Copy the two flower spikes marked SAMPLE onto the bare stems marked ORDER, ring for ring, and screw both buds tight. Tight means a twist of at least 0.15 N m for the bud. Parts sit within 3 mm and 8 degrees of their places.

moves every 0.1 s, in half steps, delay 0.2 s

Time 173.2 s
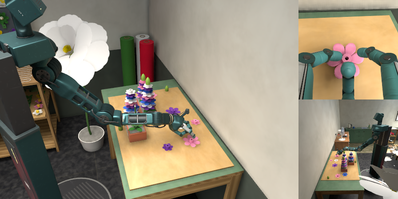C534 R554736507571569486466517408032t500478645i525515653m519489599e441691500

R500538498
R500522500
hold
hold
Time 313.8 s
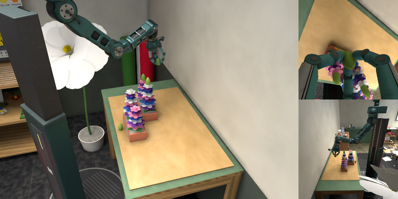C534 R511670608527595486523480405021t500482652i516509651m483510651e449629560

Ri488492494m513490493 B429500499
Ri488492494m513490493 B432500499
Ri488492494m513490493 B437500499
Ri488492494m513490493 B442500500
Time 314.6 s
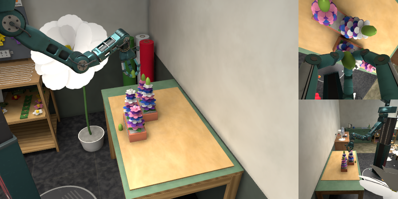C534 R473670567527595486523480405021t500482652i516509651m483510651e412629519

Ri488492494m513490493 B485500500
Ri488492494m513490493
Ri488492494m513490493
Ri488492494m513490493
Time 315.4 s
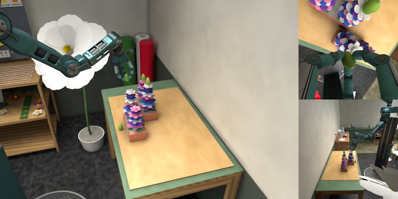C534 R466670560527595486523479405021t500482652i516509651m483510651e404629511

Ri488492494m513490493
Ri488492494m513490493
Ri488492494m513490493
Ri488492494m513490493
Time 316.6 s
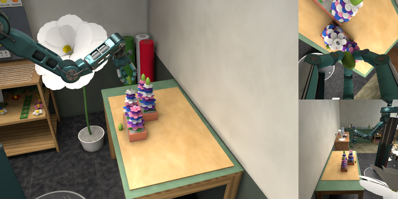C534 R471667542531595494546480414021t500482652i516509651m483510651e407632501

R519564435500484500500i488492494m513489493
R509556465500492500500i488492494m513489493
R503538486500496500500i488492494m513489493
R501516496i488492493m513489492
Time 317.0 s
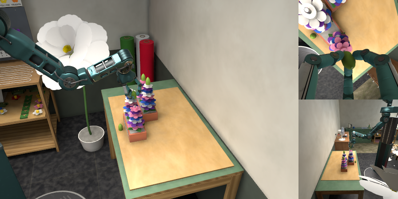C534 R477677523531595500561481423021t500482652i516509651m483510651e409634490

Ri488492493m513489492
Ri488492493m513489492
Ri488492494m513489493
R500502502i488492494m513489493
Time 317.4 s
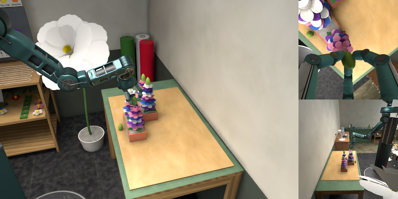C534 R478684520531595501563481425021t500482652i516509651m483510651e409634488

R502506502i488492494m513489493
R502510502i488492494m513489492
R502512502i488492494m513489492
R500512502498500500500i488492494m513489492
R500512502i488492494m512489493
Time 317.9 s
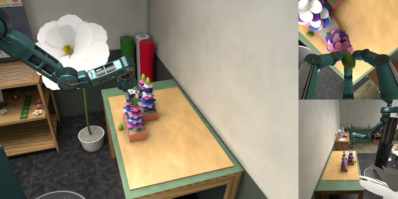C534 R478685520531595501563481425021t500482652i516509651m483510651e409634489

R500512500i488492494m512489493
R498512500i488492494m512489493
R500508500i488492494m512489493
R500504500i488492494m512489493
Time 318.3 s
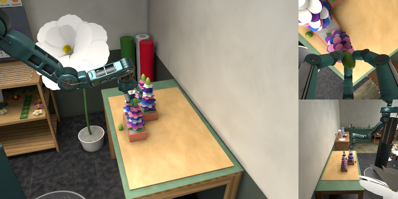C534 R478687521531595500563480425021t500482652i516509651m483510651e409634489

Ri488492493m513489492
Ri488492493m513489492
Ri488492493m513489492
R500500502500514500500i488492493m513489492
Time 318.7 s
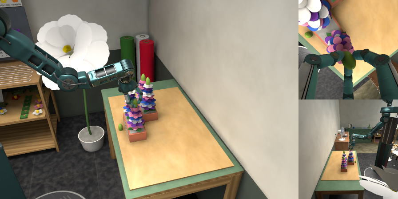C534 R478689521531595500563480425021t500482651i516509652m483510652e408634489

R500500502500538500500i488492494m513489492
R500500502500564500500i488492494m513489492
R501500504500586498500i488492494m513489492
R501500504500598498500m513489492
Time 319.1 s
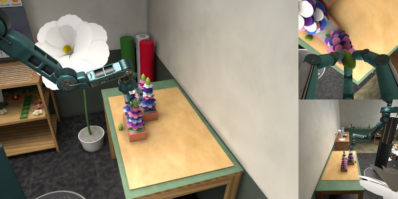C534 R478689521530595495549480415021t500482651i516509652m483510652e407635489

R501500504500600500500i488492494m513489492
R504500503500602500500m513489492
R504500503500604500500i487492493m513489492
R504500503500604498500m513489492
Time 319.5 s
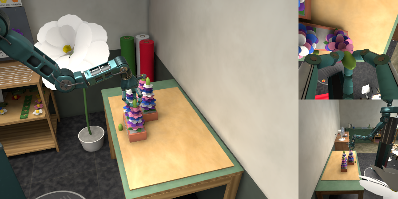C534 R479689521520595477484480403021t500482651i516509652m483510652e403637492

R504500501500602500500m513489492
R504500503500576500500m513489492
R502500502500536500500m513489492
Rm513488492
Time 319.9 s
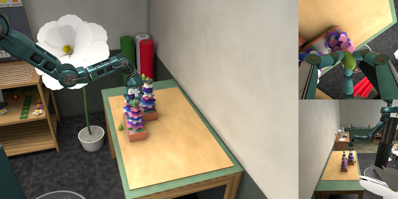C534 R479689521502595469429480433021t500482651i516509652m483510652e406634498

R500500502500500500500m513488492
Rt500511495i488493494m513489492
Rt500505498i494496498m506495497
R500500500500498500500t500499500i499500500m500500501
R500500500504484503500i501500500m499500500
R500500500510464510500t500499500i501501500m499501500
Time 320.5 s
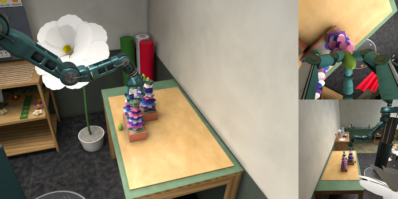C534 R479689521498595469419480445021t500482651i516509652m483510652e407632499

R500500500514438519500t500498499i502501499m498501499
R500498498517412528500t500497499i502501499m498501499
R498498498513398527500
R498498498507392518500t500499500
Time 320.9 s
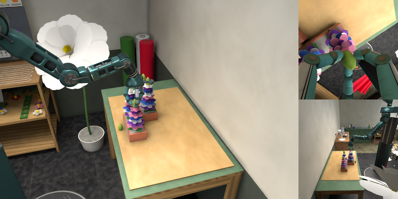C534 R479689521498597474436479426026t500479652i519511652m481511652e408633496

R498500500502390509500t500499501i502501501m499501501
R498498502501388504500t500498501
R498498500500388502500t500498501m499501501
R498500498500388500500
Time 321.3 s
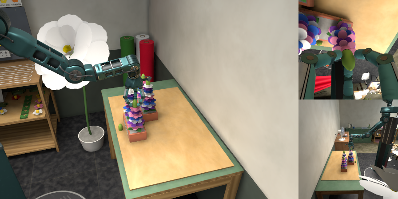C534 R479688520500598479497479402030t500477651i520512652m480512651e416626494

R498502498500388500500
R498500498500388500500
R498500500500388500500
R498500500500388500500
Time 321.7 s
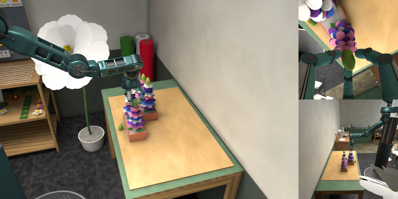C534 R478688520515598485569479430033t500475652i521512652m479512652e420621496

R500500500500388500500
R500500498498388500500
R500500498498388502500
R500498498498388502500
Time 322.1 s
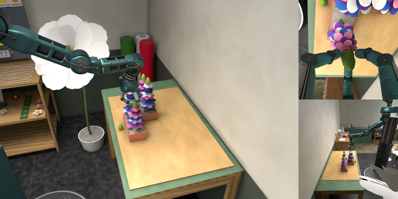C534 R478689520521598501598479501033t500475652i521512652m479512652e422617498

R502498498500388500500
R500502500500386500500
R502502500500388500500
R502502500500388500500
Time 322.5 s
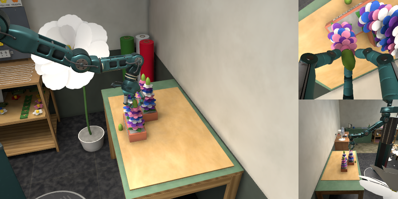C534 R479688520513598517560479577033t500475652i521512652m479512652e421617500

R502500500500388500500
R500500500498388500500
R502500500498388500500
R502500502500388500500
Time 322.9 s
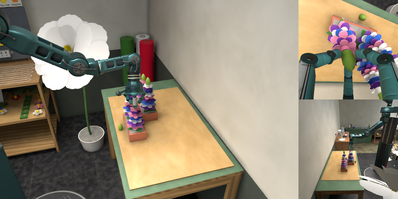C534 R479689520499598521495479598033t500475652i521512652m479512652e418622500

R502500502500388500500
R502500502500388498500
R500502502500388498500
R500500502500390500500
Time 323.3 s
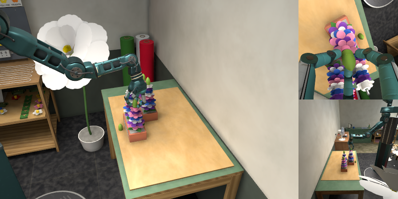C534 R479689521483598512420479557033t500475652i521512652m479512652e414626498

R500500500500418500500
R502500498500460500500
R500500498500490500500
R500500500
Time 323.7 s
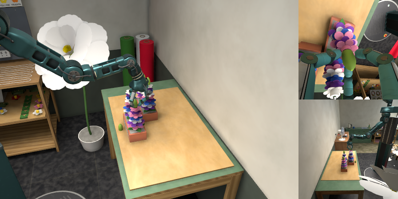C534 R479689521479598497403479489033t500475652i521512652m479512652e412629496

hold
hold
R500500500500502500500t500502500i497498500m503498500
R500500500500504500500t500504500i496497500m504498500
R500498500500506500500m504498500
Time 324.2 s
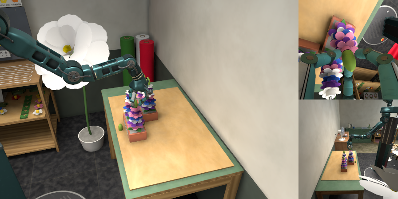C534 R479689521480598496403479485033t500475652i521512652m479512652e412629496

R500498500500514500500t500504500i497498500m504498500
R500500500500532500500t500501500i497498499m502499499
R498500498500554500500t500504498i493496496m507496496
R498500498500578500500t500507497i488493494m511494494
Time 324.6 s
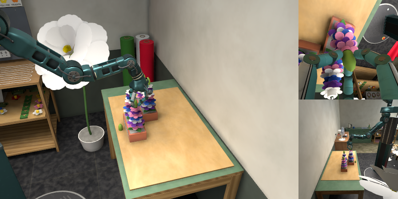C534 R479689520480598497403479490026t500479652i518511653m482511653e412629496

R498500498500598500500t500508496i488493494m511494494
R498500498500610500500
R496498497500612500500t500508496i488493494m512493494
R496498499500612500500t500509496i486492493m514492493
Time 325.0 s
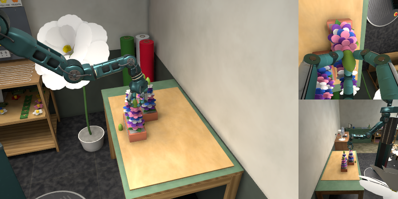C534 R479689520481598508410479539023t500480652i517510652m483510652e413628497

R496498499500610500500t500510495i486491492m515491492
R496498499500612500500
R496498499500614500500m514491492
R498498502500614500500
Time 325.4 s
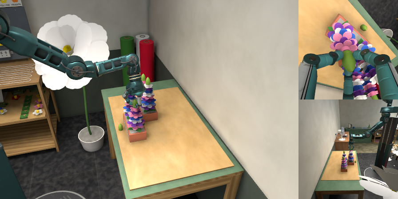C534 R479689520493598520466479592022t500480651i516509652m483510652e416624499

R498498502500612500500
R498498502502610500500
R498498502502610500500
R498498502502610500500
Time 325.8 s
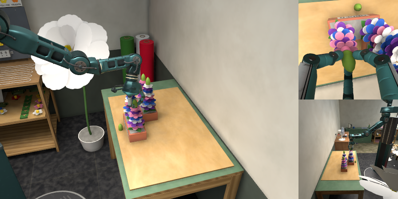C534 R478689520510598518543479588022t500480651i516509652m483510652e420619500

R499498504500612500500
R499498504500612500500
R499498504502612500500
R502498502502610500500
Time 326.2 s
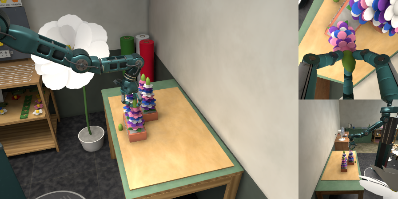C534 R478689520520598509589479540022t500480651i516509652m483510652e422617499

R502498502502610500500
R502498502500612500500
R502498502500612500500
R502498502500612500500
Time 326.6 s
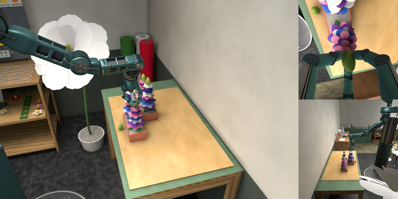C534 R478689520519598490587479455022t500480651i516509652m483510652e422619497

R502498500500614498500
R502498500500614498500
R502498500500612498500m514491493
R502498500500610500500m514491493
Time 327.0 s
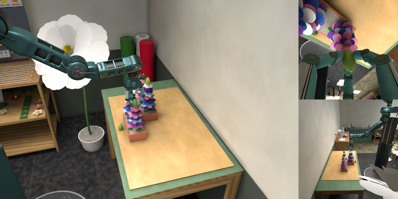C534 R479689521506598480528479406022t500480651i516509652m483510652e418624495

R502498498500610500500t500510496m514490493
R502498498500610500500i486491492m514490492
R502498498500604498500i486491492m514490492
R500498500500568498500i486491492m514490492
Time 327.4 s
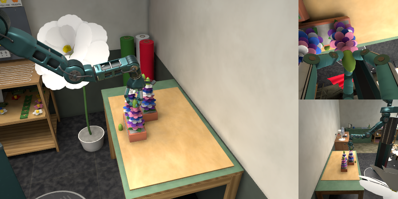C534 R479689521491598481461479410022t500480651i516509652m483510652e414628494

R500498500i486491492m514490492
Ri486491492m514490492
Ri486491492m514490492
Rt500508497i489493495m510492495
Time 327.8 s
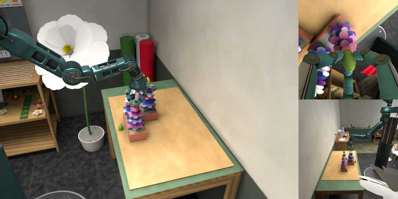C534 R479689520483598489417480448022t500480651i516509652m483510652e412629494

Rt500503499i496498498m504497498
R500498500500494500500t500499500i501500500m499500500
R500500502500476500500t500499500m499501500
R500500502500452500500t500498500i501501500m499501500
R498500502500422502500t500498500i501501500m498501500
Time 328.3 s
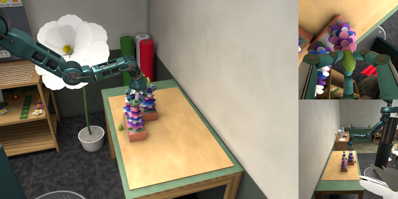C534 R479689521483598489418480446024t500480652i518510652m482510652e412629494

R496500501498398502500
R496500501500388500500t500500499i501500499
R498500502500388500500t500499500i502501500m498501500
R498500500500388500500
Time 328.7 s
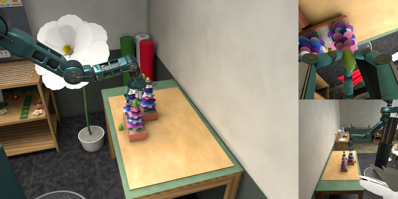C534 R479689521490598481455479413028t500477652i519511652m480511652e414628494

R498498500500386500500i502501500
R496500499500386502500t500498501
R498500500500388502500i501501500
R498500498500390502500
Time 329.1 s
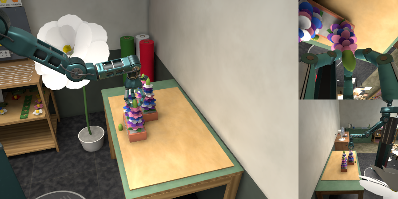C534 R478689521505598479522478405031t500477651i520512652m479512652e417624495

R498500498500388500500
R500498498502388500500
R498498498500386500500
R500498498500386500500
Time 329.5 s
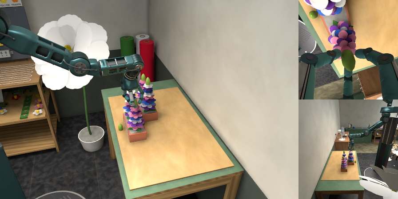C534 R478689520518598489584479450033t500475652i521512652m479512652e421619497

R498500498500388502500
R500500498500388502500
R502500500498386500500
R502500500498386500500
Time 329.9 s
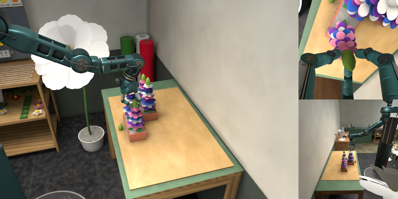C534 R478689520520598508591479535033t500475652i521512652m479512652e423616499

R502498500500388500500
R500500498500388500500
R500500500500388500500
R502500500500388500500
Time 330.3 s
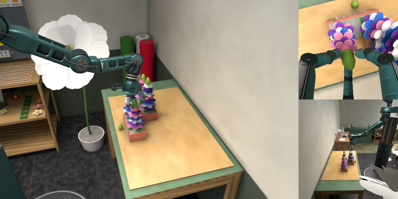C534 R479689520510598518546479586033t500475652i521512652m479512652e421618500

R504500503500386500500
R502500502500386500500
R502498502500388498500
R500500500500388498500
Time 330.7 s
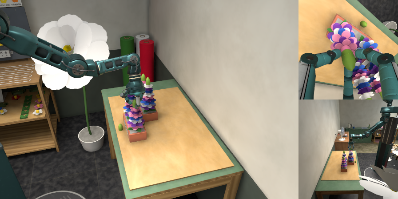C534 R479689520493598520470479593033t500475652i522512652m479512652e417623499

R500500502500386500500
R500500502500386500500
R502500502500396498500
R502500500500434498500
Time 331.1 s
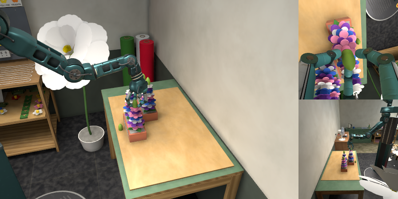C534 R479689521480598507408479532033t500475652i522512652m479512652e413628497

R500500498500474500500
R498500498500496500500
hold
R500500500
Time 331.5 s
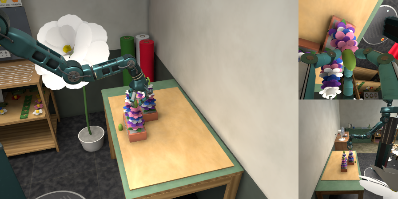C534 R479689521480598497403479485033t500475652i522512652m479512652e412629496

hold
Rt500502500i498499500m502499500
R500498500t500504500i496498500m504498500
R500498500500504500500t500504500
R500498500500508500500t500504500i496498500m504498500
R500500500500514500500t500501499i498499499m503499499
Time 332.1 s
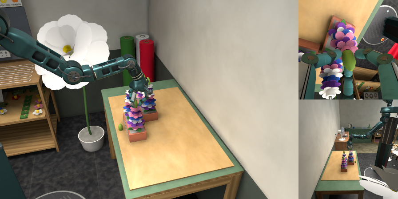C534 R479689520480598497403479485031t500476652i521512652m479512652e412629496

R500500500500532500500t500505498i493496497m507496496
R498500500500552500500t500508496i488493494m512493493
R498500498500578500500t500510496i487493493m513492493
R498500498500600500500
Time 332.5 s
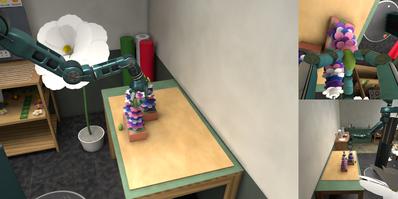C534 R479689520479598499402479497024t500480652i518510652m483510652e412629496

R498498498500610500500
R498498498500610500500t500510496i486492493m514492493
R498498500500610500500
R496498499500612500500
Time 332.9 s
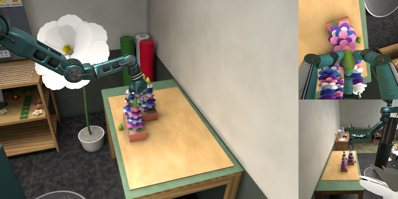C534 R479689520482598510415479549021t500481651i516509651m483510651e413627498

R496498499500614500500t500510495
R496498501500614502500
R498498502500612502500
R498498502500612500500
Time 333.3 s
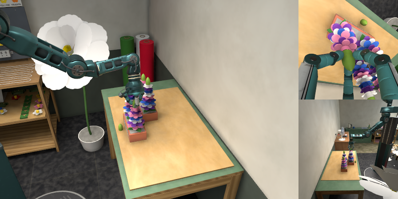C534 R479689520498598521485479597021t500481651i516509651m483510652e417623499

R498498502500610500500
R497498504500610500500
R497498504500610500500
R499498504500612500500
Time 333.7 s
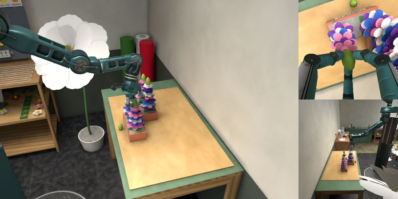C534 R478689520513598516559479578021t500481651i516509651m484510652e421618500

R499498504502612500500
R499498504502612500500
R502498502502612500500
R502498502500610500500
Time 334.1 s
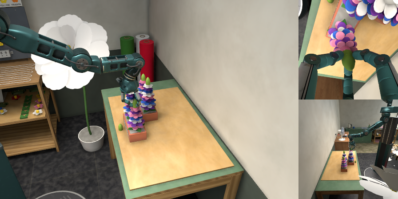C534 R478689520521598502597479512021t500481651i516509651m483510652e423616499

R502498502500610500500
R502498502500612498500
R504498503500614498500
R504498501502614500500
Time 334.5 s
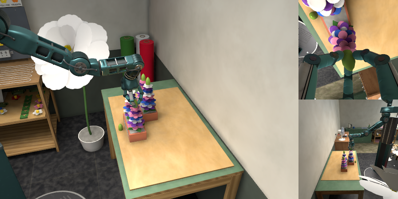C534 R478689521516598486577479439021t500481651i516509651m483510652e421620496

R504498501502612500500
R502498500500612498500
R502498500498612498500
R502498498500610498500
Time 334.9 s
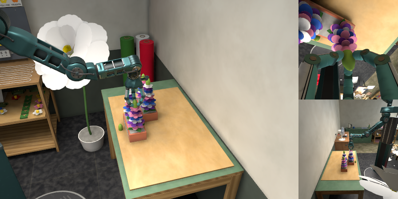C534 R479689521501598479509479403021t500481651i516509651m483510652e417625494

R502498498500610500500
R502498498500604500500
R502498500500568498500
hold
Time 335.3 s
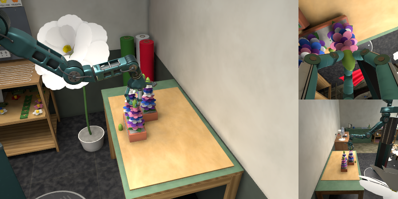C534 R479689520486598484436479426021t500481651i516509651m483510652e414628494

hold
hold
Rt500505498i493496497m507495497
R500498500500494500500t500499500i499500500m501500500
R500498502500474500500i501500500m499500500
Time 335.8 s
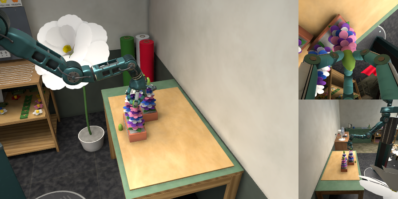C534 R479689520483598489417479448021t500481651i516509652m483510652e412629495

R500500502500450500500t500498500i501501500m499501500
R498500502500420502500i501501499m498501499
R496500499500398502500t500498500i501501499
R496500501500390502500
